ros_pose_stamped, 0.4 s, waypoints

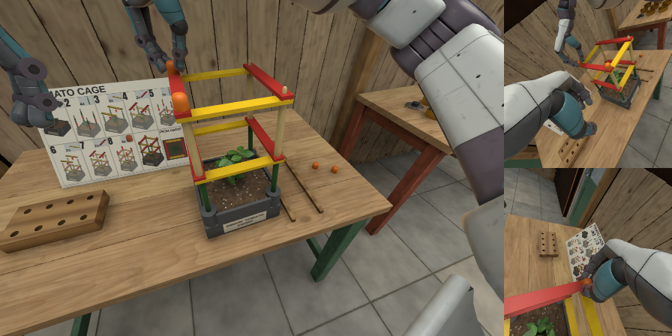R 702 -137 381, -3 -2 -100, 79 61 -3, 13, tips 21 39 153, 33 72 155, 9 72 154. L 520 77 394, 0 0 -100, -71 70 0, 42, tips 21 -27 153, 33 -89 154, 9 -89 154. Base. Head -32 43. Camera 248 -44 494, 62 -39 -68, -53 -85 0
right_pose: {position: {x: 0.7015, y: -0.1370, z: 0.3808}, orientation: {x: -0.439, y: -0.898, z: 0.015, w: 0.007}}
right_gripper: {position: 0.0129}
right_thumb: {thumb_x: 0.0213, thumb_y: 0.0391, thumb_z: 0.1532}
right_index: {index_x: 0.0333, index_y: 0.0723, index_z: 0.1551}
right_middle: {middle_x: 0.0088, middle_y: 0.0724, middle_z: 0.1540}
left_pose: {position: {x: 0.5197, y: 0.0771, z: 0.3943}, orientation: {x: 0.385, y: -0.923, z: 0.000, w: 0.001}}
left_gripper: {position: 0.0417}
left_thumb: {thumb_x: 0.0211, thumb_y: -0.0269, thumb_z: 0.1534}
left_index: {index_x: 0.0334, index_y: -0.0891, index_z: 0.1543}
left_middle: {middle_x: 0.0086, middle_y: -0.0889, middle_z: 0.1541}
base: {forward: 0.0000, left: 0.0000, turn_left: 0.000}
head: {pan: -0.563, tilt: 0.754}

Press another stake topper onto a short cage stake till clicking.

right_pose: {position: {x: 0.7015, y: -0.1369, z: 0.3764}, orientation: {x: -0.439, y: -0.898, z: 0.016, w: 0.007}}
right_gripper: {position: 0.0000}
right_thumb: {thumb_x: 0.0232, thumb_y: 0.0499, thumb_z: 0.1502}
right_index: {index_x: 0.0323, index_y: 0.0649, index_z: 0.1519}
right_middle: {middle_x: 0.0088, middle_y: 0.0681, middle_z: 0.1518}
left_pose: {position: {x: 0.5197, y: 0.0770, z: 0.3944}, orientation: {x: 0.385, y: -0.923, z: 0.000, w: 0.001}}
left_thumb: {thumb_x: 0.0213, thumb_y: -0.0267, thumb_z: 0.1533}
head: {pan: -0.561, tilt: 0.753}
